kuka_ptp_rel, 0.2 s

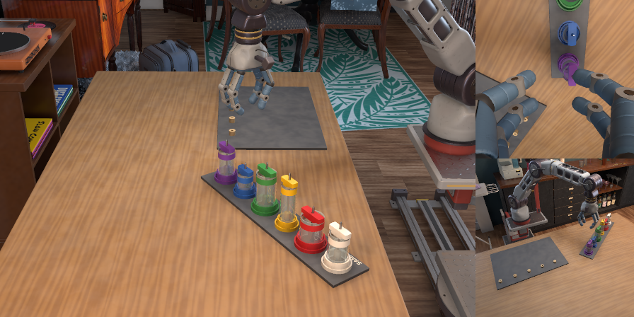R joints -25 38 59 0 82 -9, 914 289 209, 1 0 -100, 83 56 1, 41, tips 18 -28 147, 18 29 147, -18 29 146, -18 -29 146. Torso joints 344. Base. Camera 943 1577 772, -1 -88 -48, -100 0 1

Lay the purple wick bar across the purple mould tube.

PTP_REL {A1 0.02, A2 -0.39, A3 0.28, A4 0.00, A5 0.10, A6 -0.02}
GRIP(41.0)
